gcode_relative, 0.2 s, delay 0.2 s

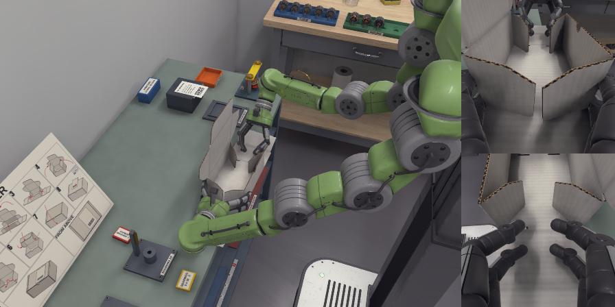R 512 -133 889, 4 74 -67, 100 -5 1, 30, tips 18 -23 146, 18 23 146, -18 23 146, -18 -22 146. L 527 73 882, -5 -96 -29, -100 6 0, 126, tips 18 73 146, 18 -74 145, -18 -74 146, -18 74 146. Base. Camera 252 901 1921, 22 -68 -70, -95 -33 2

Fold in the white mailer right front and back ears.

T1 G91 G1 X-4.3 Y-18.6 Z10.3 A-2.1 B-2.4 C4.8 S61.5
T1 M100 (thumb) 0.0 -10.6 0.1
T1 M100 (index) 0.0 11.5 0.0
T1 M100 (middle) 0.0 10.7 0.1
T1 M100 (ring) 0.0 -11.0 0.1
T2 G91 G1 X0.0 Y0.0 Z0.0 A0.0 B0.0 C0.0 S118.8
T2 M100 (ring) 0.0 -0.3 0.0
